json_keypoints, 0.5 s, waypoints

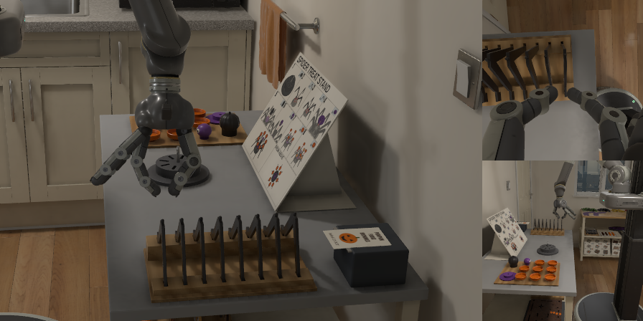R 429 -421 166, -5 -34 -94, -99 14 1, 13, tips 0 -20 176, 30 125 157, 0 17 178, -30 123 159. Base. Camera 263 -1825 781, 20 91 -37, 98 -21 3
{"arm": {"points": [435.1, -380.3, 278.6, 445.0, -423.1, 165.7, 412.1, -418.6, 166.0], "thumb": [0.0, -19.6, 175.7], "index": [30.3, 124.6, 157.0], "middle": [0.0, 16.9, 177.8], "ring": [-30.3, 122.6, 158.9]}, "base": [0.0, 0.0, 0.000]}

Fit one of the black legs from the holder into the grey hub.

{"arm": {"points": [413.2, -424.3, 267.4, 428.7, -471.8, 157.1, 395.8, -471.2, 157.1], "thumb": [0.0, -19.7, 175.7], "index": [30.3, 124.9, 157.4], "middle": [0.0, 16.8, 177.6], "ring": [-30.3, 125.1, 156.5]}, "base": [0.2, 0.0, 0.000]}
